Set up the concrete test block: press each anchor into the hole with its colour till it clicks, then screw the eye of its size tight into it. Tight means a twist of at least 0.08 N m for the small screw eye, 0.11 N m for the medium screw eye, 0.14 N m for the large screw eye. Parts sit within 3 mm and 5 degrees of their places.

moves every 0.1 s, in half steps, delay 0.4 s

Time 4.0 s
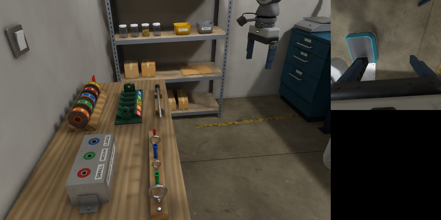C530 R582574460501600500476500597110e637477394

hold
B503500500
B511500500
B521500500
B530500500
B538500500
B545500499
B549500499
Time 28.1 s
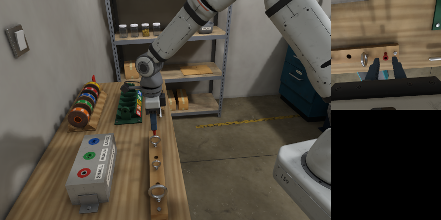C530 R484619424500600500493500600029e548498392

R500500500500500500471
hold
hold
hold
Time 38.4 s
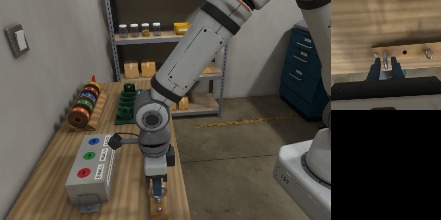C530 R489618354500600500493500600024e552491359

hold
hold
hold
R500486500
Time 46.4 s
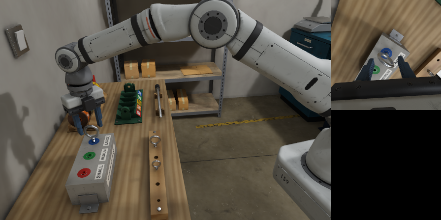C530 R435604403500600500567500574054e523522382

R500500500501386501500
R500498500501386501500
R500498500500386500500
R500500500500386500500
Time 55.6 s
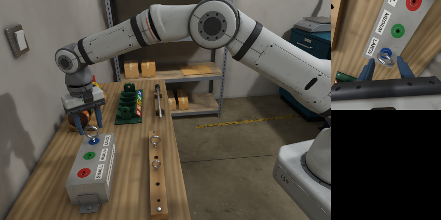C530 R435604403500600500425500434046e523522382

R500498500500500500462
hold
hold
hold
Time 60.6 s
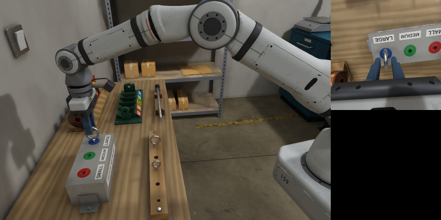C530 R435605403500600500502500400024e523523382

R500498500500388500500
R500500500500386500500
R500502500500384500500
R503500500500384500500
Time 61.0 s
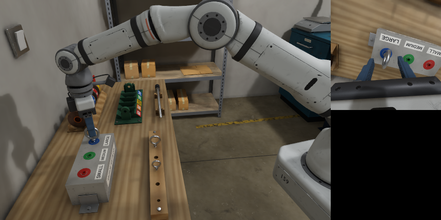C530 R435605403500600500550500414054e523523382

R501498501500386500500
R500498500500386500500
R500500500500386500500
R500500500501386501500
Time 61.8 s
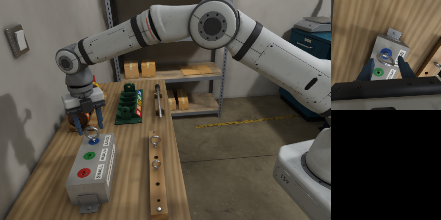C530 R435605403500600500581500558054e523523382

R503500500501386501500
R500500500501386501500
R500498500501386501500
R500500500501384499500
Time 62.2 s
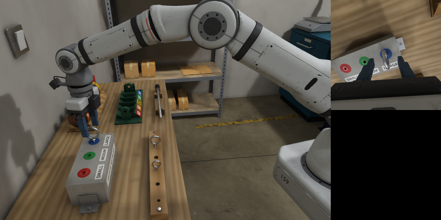C530 R435605403500600500511500599054e523523382

R500500500501384499500
R500500500500386500500
R500498500500386500500
R503498500501386501500
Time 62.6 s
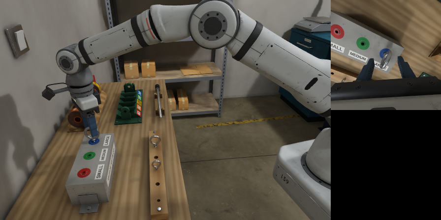C530 R435605403500600500442500581054e523522382

R501500499501386501500
R500500500500384500484
R499500501500384500500
R500500500500394500500
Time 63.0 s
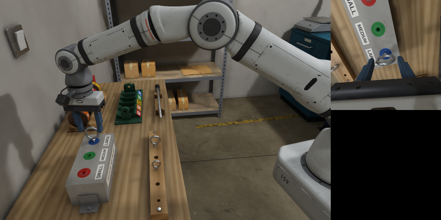C530 R435605403500600500400500501054e523523382

R503498500500432500500
hold
hold
R500500500500500500462
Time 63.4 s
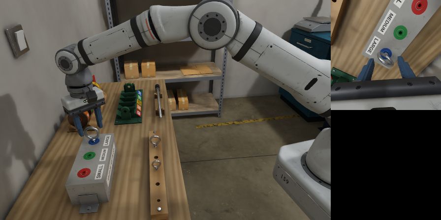C530 R435605403500600500433500426052e523523382

hold
hold
hold
hold
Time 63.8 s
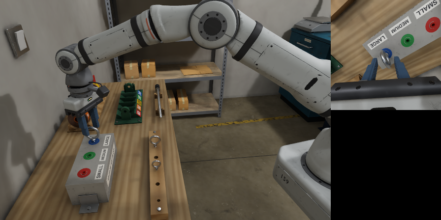C530 R435605403500600500458500409038e523522382

hold
R500500500500508500500
R500500500500546500500
R500500500500588500500
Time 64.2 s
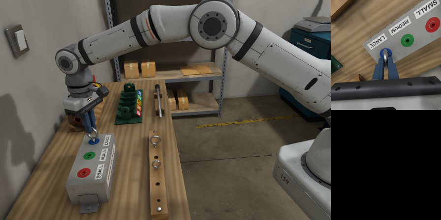C530 R435605403500600500458500409008e523522382

R500500500500610500500
R500500500500614500500
R500500500500616500500
R500500500499616501500
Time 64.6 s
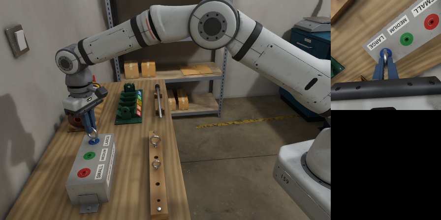C530 R435605403500600500446500416007e523523382

R500500500499614501500
R500500500500614500500
R500500500499616499500
R500500500499616499500
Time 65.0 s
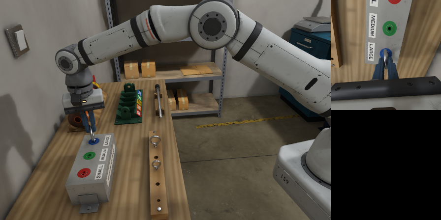C530 R435605403500600500402500481007e523523382

R500500500500614500500
R500500500500614500500
R500500500499614501500
R500500500499616501500
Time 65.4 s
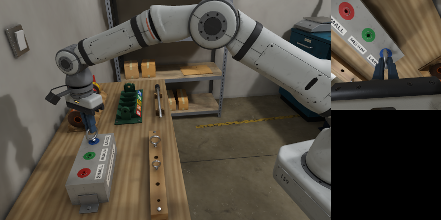C530 R435605403500600500420500561007e523522382

R500500500500616500500
R500500500499614499500
R500500500499614501500
R500500500499616501500
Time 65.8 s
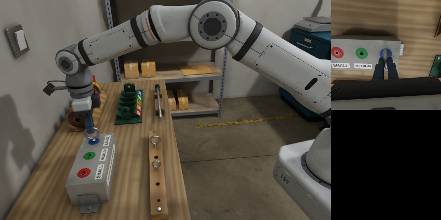C530 R435605403500600500491500600007e523522382

R500500500500616500500
R500500500499614499500
R500500500499614501500
R500500500499616501500
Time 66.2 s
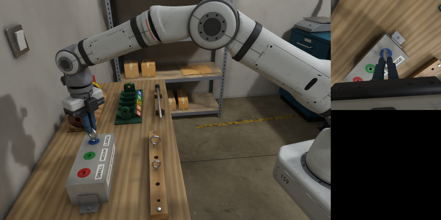C530 R435605403500600500568500573007e523522382

R500500500500616500500
R500500500499614499500
R500500500499614501500
R500500500499616501500
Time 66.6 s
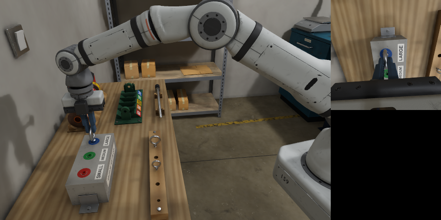C530 R435605403500600500600500498007e523522382

R500500500500616500500
R500500500499606499500
R500500500500568500500
hold
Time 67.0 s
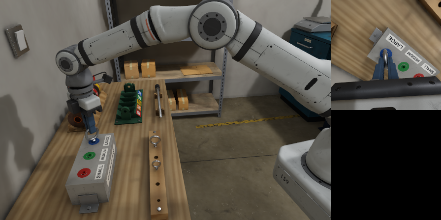C530 R435606403500600500566500424007e523523382

R500500500500504500500
hold
R500500500500500500540
R500500500500496500540
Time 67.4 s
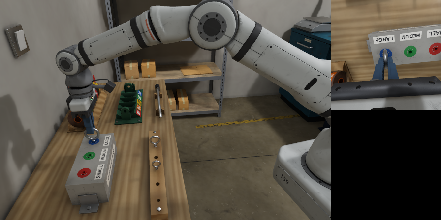C530 R435606403500600500501500400007e523523382

R500500500500492500540
R500500500500488500540
R500498500500480500534
R500498500500454500500
R500500500500426500500
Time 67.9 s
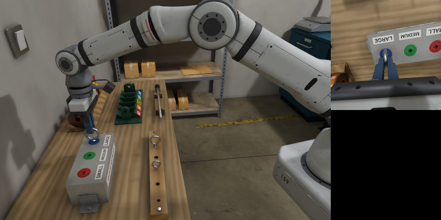C530 R435606403500600500500500400011e523523382

R501500501500404500500
R501500501499392501500
R500498500499386501500
R500498500501386501500
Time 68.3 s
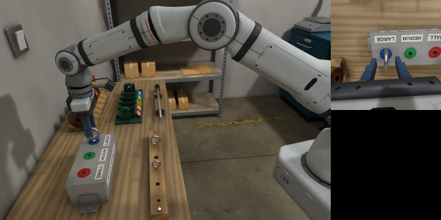C530 R435606403500600500519500402047e522523382

R500500500501386501500
R500500500500386500500
R500500500500386500500
R500500500500384500500
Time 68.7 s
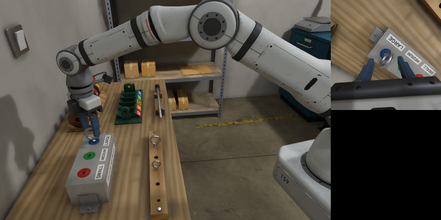C530 R435606403500600500581500441054e523523383

R501498499501384501500
R501500501501386501500
R500500500500386500500
R500500500501386499500
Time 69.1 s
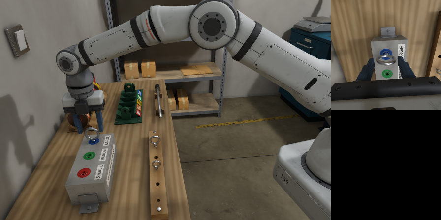C530 R435606403500600500598500520054e523523382

R500500500501386501500
R501498499501384501500
R501498501500384500500
R500500500501386499500
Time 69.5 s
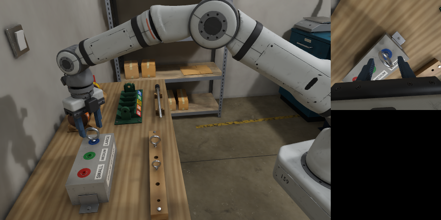C530 R435606403499600500559500581054e523523383

R500500500500386500500
R500498500500386500500
R501500501501386501500
R500500500501386501500
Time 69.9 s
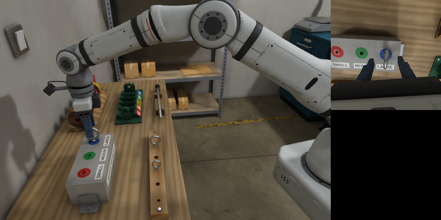C530 R435605403500600500469500595054e523522382

R501498499500384500500
R500500500500384500500
R500500500500386500500
R500500500501386501484
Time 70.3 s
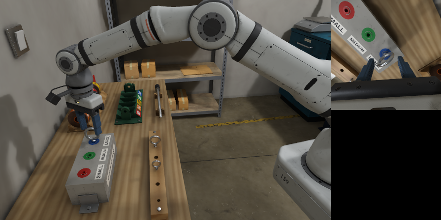C530 R435606403500600500409500541054e523523382

R500498500501386501500
R500498500500392500500
R500500500500432500500
R500500500500474500500
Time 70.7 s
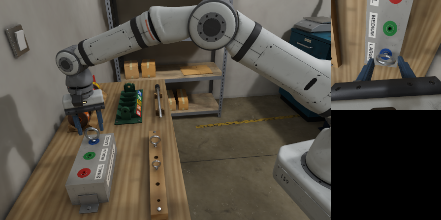C530 R435606403500600500408500460054e522523382

hold
R500500500500500500462
hold
hold
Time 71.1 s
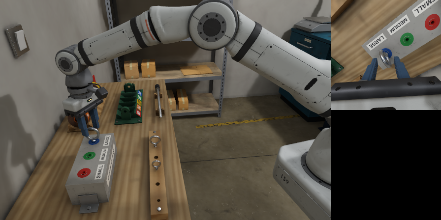C530 R435606403500600500456500410038e523523382

hold
hold
hold
R503498500500508500500
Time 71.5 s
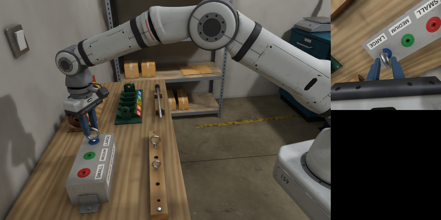C530 R435606403500600500458500409025e522523382

R503498500500546500500
R501498499500588500500
R501498499500610500500
R501498499500614500500
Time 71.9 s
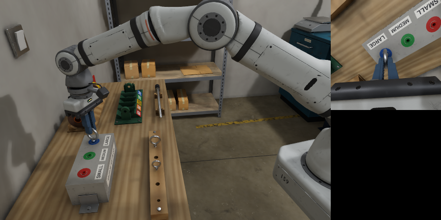C530 R435606403500600500458500409007e522523382

R501498499499614501500
R501498499499614501500
R500498500499614499500
R499498499499612499500
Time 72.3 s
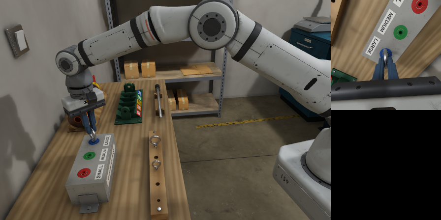C530 R435606403500600500418500442007e523523382

R499498499499612501500
R499498499499614501500
R499498499499614501500
R499498499500614500500
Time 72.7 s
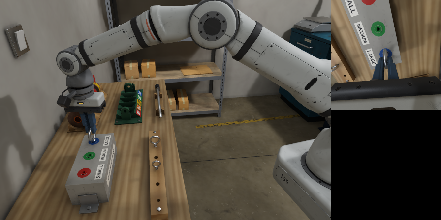C530 R435606403500600500402500521007e523523382

R499498499500614500500
R497498500499606501500
R497498500499568501500
hold
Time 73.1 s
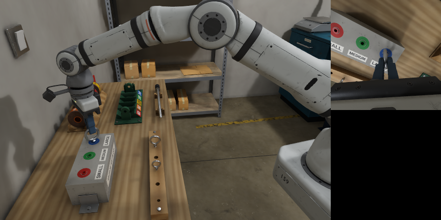C530 R435606403500600500449500586007e523523382

R499498501500510500500
hold
hold
R500498500500504500514
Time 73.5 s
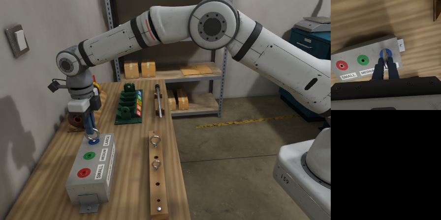C530 R435606403500600500514500599009e523523382

hold
hold
hold
hold
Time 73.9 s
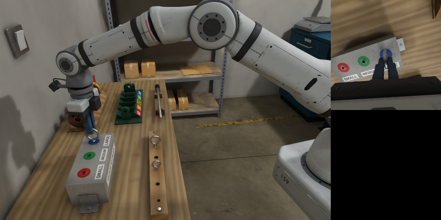C530 R435606403500600500517500599008e523523382

hold
R500498500
R500486500
R507472501
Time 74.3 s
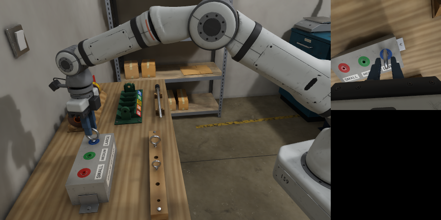C530 R435606403500600500518500598022e523523382

R531466505500498500500
R558470509500494500500
R582486512500490500500
R598506516500488500500
R605516518500488500500
